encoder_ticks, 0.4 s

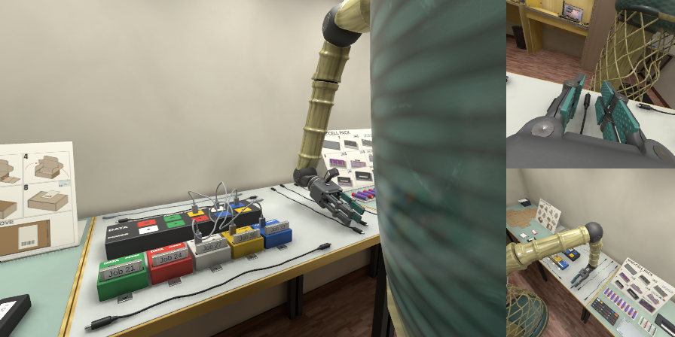R joints 105 42 -2 94 -20 -82 5, 369 -501 827, -87 38 -31, 40 92 0, 30. Torso joints 752. Base. Camera 153 178 1096, 65 -74 -20, -75 -66 -2
3243,2524,2024,3113,1824,1116,2110,30,752,0,0,2048

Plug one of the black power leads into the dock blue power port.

3242,2525,2025,3114,1824,1118,2109,23,752,0,0,2048
